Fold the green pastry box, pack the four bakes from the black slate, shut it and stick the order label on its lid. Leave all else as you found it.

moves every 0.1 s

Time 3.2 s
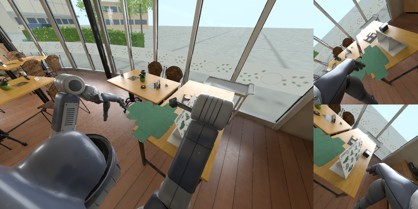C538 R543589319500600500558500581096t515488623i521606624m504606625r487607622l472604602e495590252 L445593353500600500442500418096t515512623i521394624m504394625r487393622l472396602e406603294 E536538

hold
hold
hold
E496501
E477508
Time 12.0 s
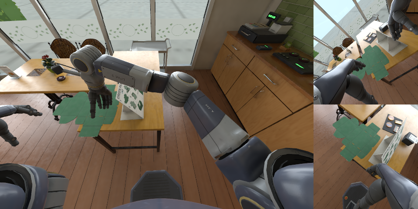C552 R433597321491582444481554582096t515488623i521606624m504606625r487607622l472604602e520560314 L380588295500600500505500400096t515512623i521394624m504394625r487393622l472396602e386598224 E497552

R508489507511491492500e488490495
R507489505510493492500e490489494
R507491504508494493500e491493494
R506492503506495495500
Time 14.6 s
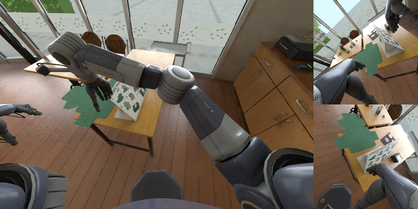C551 R438591325511590459476543587096t515488623i521606624m504606625r487607622l472604602e515553311 L380588295500600500505500400096t515512623i521394624m504394625r487393622l472396602e386598225 E497552

B519435548
B520433549
B521433550
B521432550
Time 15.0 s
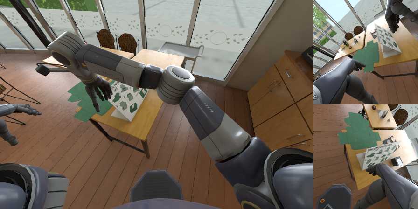C551 R438591325511590459476543587096t515488623i521606624m504606625r487607622l472604602e514553312 L380588295500600500505500400096t515512623i521394624m504394625r487393622l472396602e386598225 E497552

B521431550
B521431550
B521432550
B520433550
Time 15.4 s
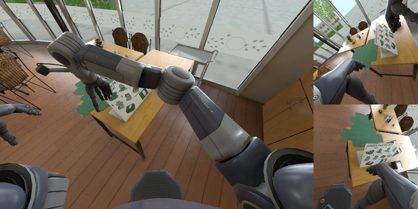C551 R437591325511590459476543587096t515488623i521606624m504606625r487607622l472604602e514553311 L380588295500600500505500400096t515512623i521394624m504394625r487393622l472396602e386598225 E497552

B520435549
B520437547
B519438545
B517441543
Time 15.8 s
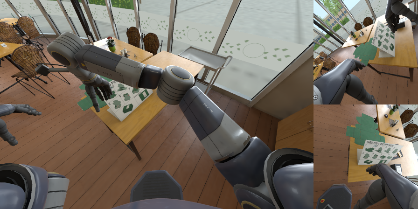C551 R437591325511590459476543587096t515488623i521606624m504606625r487607622l472604602e514553311 L379588295500600500505500400096t515512623i521394624m504394625r487393622l472396602e386598225 E497552

B516444541
B515448538
B514451536
B513456533
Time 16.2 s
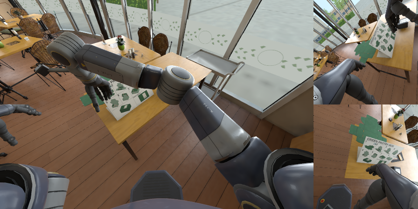C552 R437591325511590459476543587096t515488623i521606624m504606625r487607622l472604602e513553311 L379588295500600500505500400096t515512623i521394624m504394625r487393622l472396602e385598224 E497552

B512460529
B510464526
B509469523
B507475519
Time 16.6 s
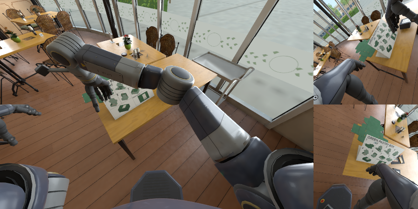C552 R437591325511590459476543587096t515488623i521606624m504606625r487607622l472604602e514553311 L379588295500600500505500400096t515512623i521394624m504394625r487393622l472396602e387598224 E497552

B505480514
B504485510
B503491507
B501496503
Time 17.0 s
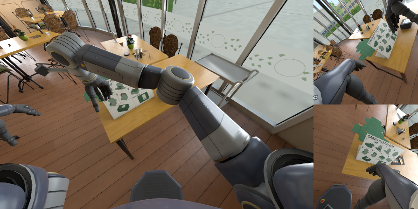C552 R437591325511590459476543587096t515488623i521606624m504606625r487607622l472604602e513553311 L379588294500600500505500400096t515512623i521394624m504394625r487393622l472396602e385598224 E497552

B502498502
B507496504
B514492508
B519489511
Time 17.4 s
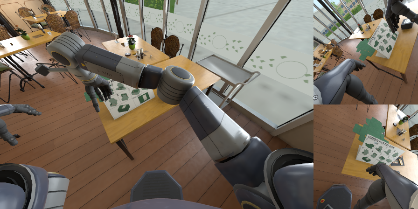C551 R438591325512591459476542587096t515488623i521606624m504606625r487607622l472604602e515553313 L380588295501600500505500400096t515512623i521394624m504394625r487393622l472396602e387598226 E497552

B525486514
B530483516
B535480519
B539478522
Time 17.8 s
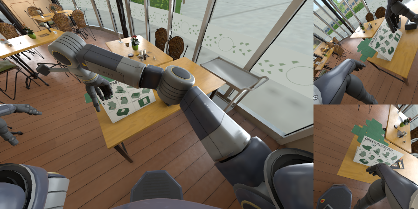C551 R438591325511590459476543587096t515488623i521606624m504606625r487607622l472604602e514553311 L380588295500600500505500400096t515512623i521394624m504394625r487393622l472396602e386598225 E497552

B543476525
B547473527
B551471528
B554470530
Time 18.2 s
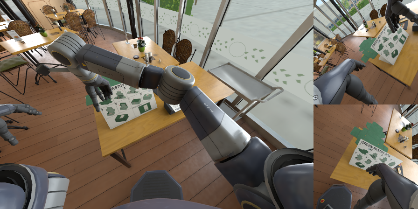C551 R438591325511590459476543587096t515488623i521606624m504606625r487607622l472604602e515553312 L380588295500600500505500400096t515512623i521394624m504394625r487393622l472396602e386598225 E497552

B556470531
B557469532
B558468533
B559467534
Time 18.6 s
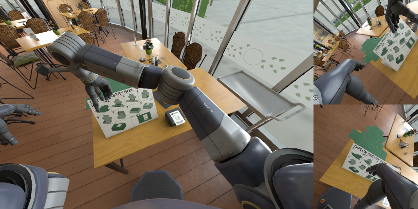C552 R437591325511590459476543587096t515488623i521606624m504606625r487607622l472604602e514553311 L380588295500600500505500400096t515512623i521394624m504394625r487393622l472396602e386598224 E497552

B560467533
B559467533
B558468532
B556469531
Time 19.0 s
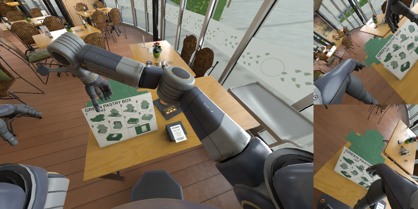C552 R437591325511590459476543587096t515488623i521606624m504606625r487607622l472604602e514553311 L380588295500600500505500400096t515512623i521394624m504394625r487393622l472396602e386598224 E497552

B554470530
B551472529
B548474527
B544475525
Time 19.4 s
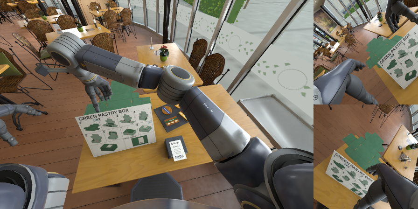C552 R437591325511590459476543587096t515488623i521606624m504606625r487607622l472604602e514553310 L379588294500600500505500400096t515512623i521394624m504394625r487393622l472396602e386598224 E497552

B539477522
R502499498 B535480520
B530483517
B525486514
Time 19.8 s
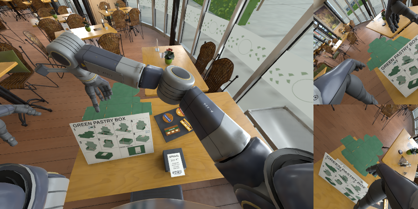C552 R437591324511590459476543587096t515488623i521606624m504606625r487607622l472604602e514553310 L379588294500600500505500400096t515512623i521394624m504394625r487393622l472396602e386598223 E497552

B520489511
B515492508
B508495505
hold
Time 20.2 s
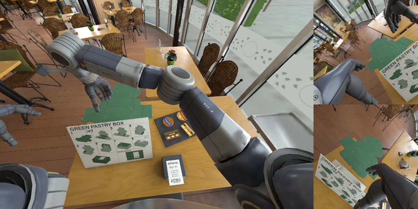C552 R437591324511590459476543587096t515488623i521606624m504606625r487607622l472604602e514553310 L379588294500600500505500400096t515512623i521394624m504394625r487393622l472396602e386598223 E497552

hold
hold
hold
hold
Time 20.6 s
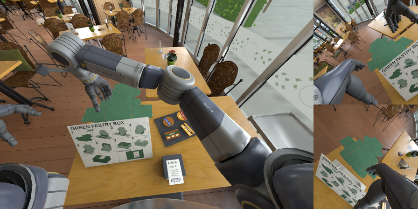C551 R438591325511590459476543587096t515488623i521606624m504606625r487607622l472604602e514553312 L380588295500600500505500400096t515512623i521394624m504394625r487393622l472396602e386598225 E497552

hold
hold
hold
hold
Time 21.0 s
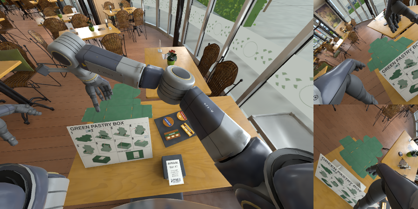C552 R438591325511590459476543587096t515488623i521606624m504606625r487607622l472604602e514553311 L380588295500600500505500400096t515512623i521394624m504394625r487393622l472396602e386598224 E497552

hold
R500511499t500505501i500496501m500495500r500495500l500497502
R498523500500499500500t500512501i500488501m500488500r500488500l500491505
R497534500t500512501i500487501m500488500r500488500
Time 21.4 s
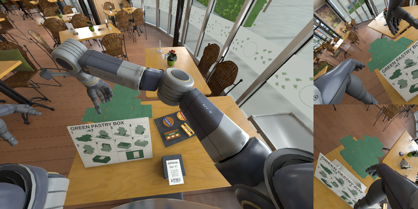C552 R437596325512590459476543587092t515494624i521600626m504601625r488601622l472601604e514556311 L380588295500600500505500400096t515512623i521394624m504394625r487393622l472396602e386598224 E497552

R497540500501499500500t500513500i500489500m500488500r500488500l501491504
R499534499501499501500t500512500i500489500m500488500r500488500l501490503
R501522498t500511500i500489500m500488500r500488500l500490502
R502511499t500506500i500497500m500498500r500494500l500494501
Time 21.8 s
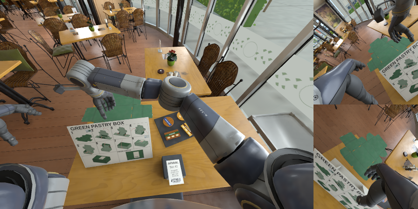C552 R436611325512591459474542587060t515509624i521584626m504585625r488585622l473587609e515563311 L380588295500600500505500400096t515512623i521394624m504394625r487393622l472396602e386598224 E497552

R502503499500500500500t501521497i500491499m500495499r500496500l500496500
Rt500501500i500499500m500499500
Rt501514498i500490499m500492499
Rt499492501i500502500m500499500
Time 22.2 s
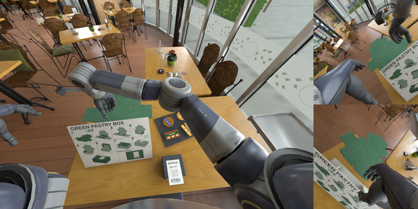C552 R436612325512591459474542587045t516520624i521578625m504581625r488581622l473583609e515563311 L380588295500600500505500400096t515512623i521394624m504394625r487393622l472396602e386598224 E497552

hold
R502498498
hold
R502499498
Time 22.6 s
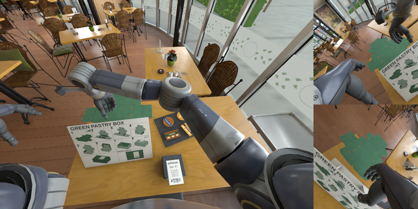C552 R436612325512591459474542587052t515514624i521580625m504580625r488581622l473583609e515563312 L380588295500600500505500400096t515512623i521394624m504394625r487393622l472396602e386598224 E497552

hold
hold
hold
R503510493t500505500i500495500m500496500r500495500l500495500
R504521486
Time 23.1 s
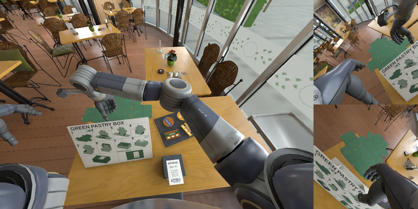C552 R437615323512591459474542587047t515516624i521578625m504578625r488578622l473580609e516564312 L380588295500600500505500400096t515512623i521394624m504394625r487393622l472396602e386598224 E497552

R504525484m500496500
R503523486t501504499m500499500
R503521487500501500500t500501500m500499500
R503518488t501505499i500497500e501514498
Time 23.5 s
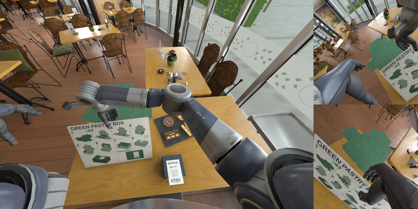C552 R437625317512591459475542587041t515520624i521575625m504576625r488576622l473578609e518570312 L380588295500600500505500400096t515512623i521394624m504394625r487393622l472396602e386598224 E497552

R502510493t500498500i500499500
R502503497
Ri500501500
Rt500503500i500496500m500497500r500496500l500496500
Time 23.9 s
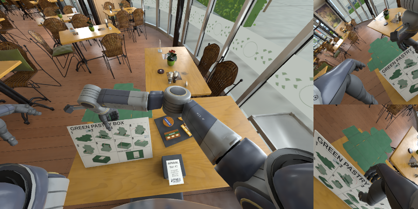C552 R438627316512591459475542587041t515519624i521574625m504576625r488576622l473578609e518573312 L380588295500600500505500400096t515512623i521394624m504394625r487393622l472396602e386598224 E497552

R501499499m500496500r500495500l500495500
Ri500496500m500496500r500495500
Rt500503500i500496500m500496500r500495500l500495500
Ri500496500m500496500r500495500l500495500
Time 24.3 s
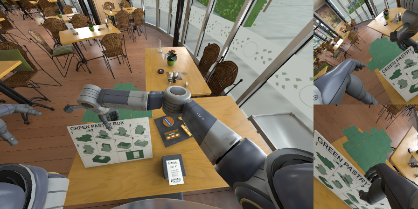C552 R438627316512591459475542587033t515523624i521569625m504571625r488570622l473572609e518573312 L380588295500600500505500400096t515512623i521394624m504394625r487393622l472396602e386598224 E497552

Rt500503500i500496500m500496500r500495500l500495500
Rt500503500i500496500m500496500r500495500l500495500
Rt500503500i500496500m500496500r500495500l500495500
Rt500503500i500495500m500496500r500495500l500495500
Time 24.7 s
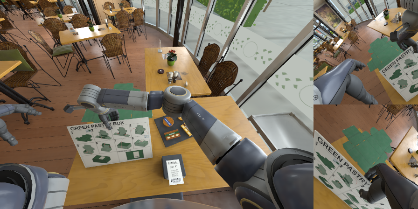C552 R438627316512591459475542587023t515526624i521563625m504565625r488563622l472565609e518573312 L380588295500600500505500400096t515512623i521394624m504394625r487393622l472396602e386598224 E497552

Rt500503500i500495500m500496500r500495500l500495500
Rt500504500i500495500m500496500r500495500l500495500
Ri500495500m500496500r500495500l500495500
Rt500504500i500495500m500496500r500495500l500495500
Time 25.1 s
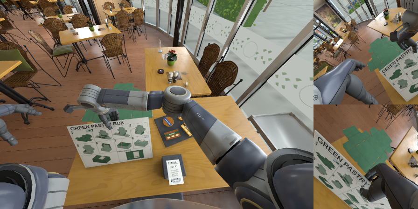C552 R438627316512591459475542587014t515530624i521558626m504560625r488556622l472559609e518573312 L380588295500600500505500400096t515512623i521394624m504394625r487393622l472396602e386598224 E497552

Rt500504500m500496500r500494500l500494500
Rt499504500i500500499m500496500
Rt499504500m500496500
Rt500504500i500501500m500496500
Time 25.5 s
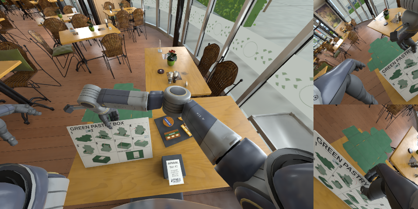C552 R438627316512591459475542587006t515535624i521557625m504555625r488552622l472553609e518573312 L380588295500600500505500400096t515512623i521394624m504394625r487393622l472396602e386598224 E497552

Rt500504500i500501500m500496500
Rt500504500i500501500m500496500
Rt500504500i500501500m500501500
Rm500501500
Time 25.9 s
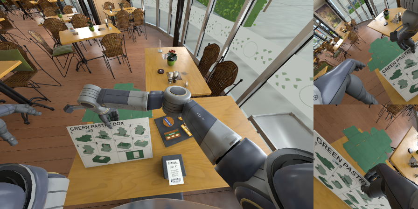C552 R438627316512591459475542587002t515539624i521558625m504554626r488552622l472553609e518573312 L380588295500600500505500400096t515512623i521394624m504394625r487393622l472396602e386598224 E497552

Rt501506498i500497499m500497499r500498499l500499500
Rt501512495i500493498m500493497r500497498
Rt502517493i499491497m500492497r501496498
Rm501493496
R501497499t502517493m501493496l500499500
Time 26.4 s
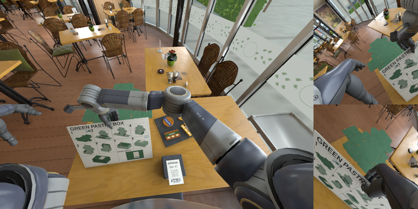C552 R438627316512591459475542587000t515541624i520555624m504553625r488551622l472552609e518573312 L380588295500600500505500400096t515512623i521394624m504394625r487393622l472396602e386598224 E497552

R501489499
R501480499
R502475500i500493497
R504473502
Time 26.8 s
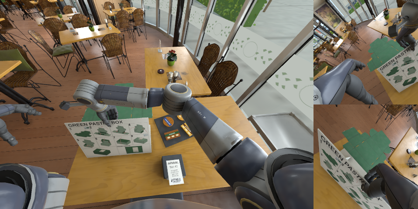C552 R438622316512591459475542587000t516541624i520555624m504553625r488550621l472552609e518569312 L380588295500600500505500400096t515512623i521394624m504394625r487393622l472396602e386598224 E497552

R508473509500499500500t501517493i500492497m500493497r500499500
R514476516
R520479522
R525482524500499500500
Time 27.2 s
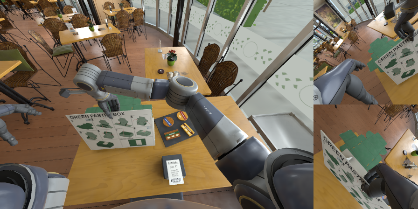C552 R443610323512591460474542587000t516541624i521556624m504552625r488549621l472551609e523564315 L380588295500600500505500400096t515512623i521394624m504394625r487393622l472396602e386598224 E497552

R531485523
R538488522500501500500t500516493r500498499
R546492521500502500500e538504510
R552495520500503500500e544508508
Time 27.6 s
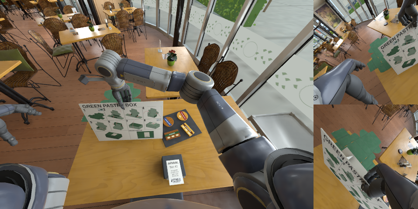C552 R459605334511591460475542587000t516541624i521556624m504552625r488548621l472551609e537564320 L380588295500600500505500400096t515512623i521394624m504394625r487393622l472396602e386598224 E497552

R554497518500503500500
R555498517500503499500t499517493r500501500
R555498516499504499500
R555497515499505500500
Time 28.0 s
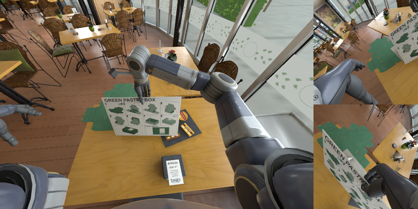C552 R483605342509591459480542589000t516541624i521556624m504552625r488549621l472551609e558566321 L379588294500600500505500400096t515512623i521394624m504394625r487393622l472396602e386598224 E497552

R555497514500507500500e545507492
R556498513500509500500
R557499512500509499500
R557499512500509499500
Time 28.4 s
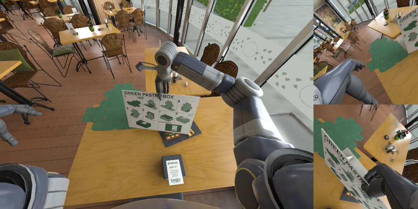C552 R507605348504591458491542590000t516541624i521556625m504552625r488549621l472551609e578568316 L379588294500600500505500400096t515512623i521394624m504394625r487393622l472396602e386598224 E497552

R556499512500509500500t498516493e536505483
R556499511500509500500e534507481
R557498509499509500500
R557498507499509500500
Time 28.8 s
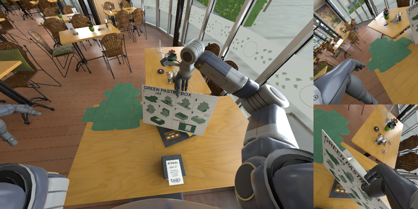C552 R532604353498591458504542591000t515541624i521556625m504552625r488549621l472551609e594570308 L379588294500600500505500400096t515512623i521394624m504394625r487393622l472396602e386598224 E497552

R558499505500510499500
R558499503500510499500e527502476
R558499500500510500500e524505475
R557499498500511500500
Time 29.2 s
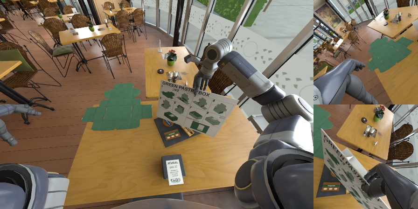C552 R554604355492591458516542589000t515541624i521556625m504552625r488549621l472551609e607571296 L379588294500600500505500400096t515512623i521394624m504394625r487393622l472396602e385598224 E497552

R557498497500511500500
R557498497500510500500
R557499496500510499500e515502477
R557499495500511499500
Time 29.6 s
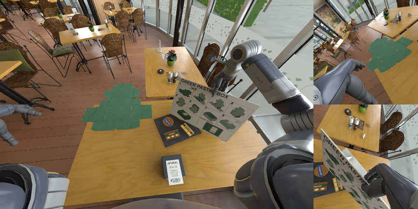C552 R583604354485591461532542585000t515541624i521556624m504552625r488549621l472551609e615571285 L379588295500600500505500400096t515512623i521394624m504394625r487393622l472396602e385598224 E497552

R557500493500511500500
R557500491500511500500
R556501488500511499500
R555502485500510499500
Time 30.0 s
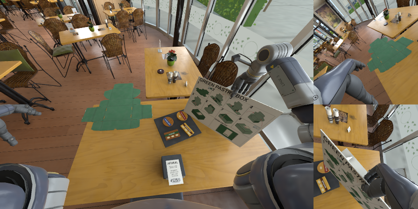C552 R608605351478591464547542578000t515541624i521556624m504552625r488549621l472551609e620570275 L379588295500600500505500400096t515512623i521394624m504394625r487393622l472396602e385598224 E497552

R554503483500510500500e507501481
R554503482500510500500t497516494e505503483
R552503482500510500500
R548503483500510499500
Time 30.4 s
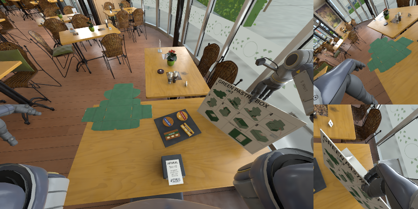C552 R632607344472590467558543569000t515541624i521556624m504552625r488549621l472551609e623571267 L379588295500600500505500400096t515512623i521394624m504394625r487393622l472396602e385598224 E497552

R536506487500508499500
R524509491500505500500
R513513494
R505516497
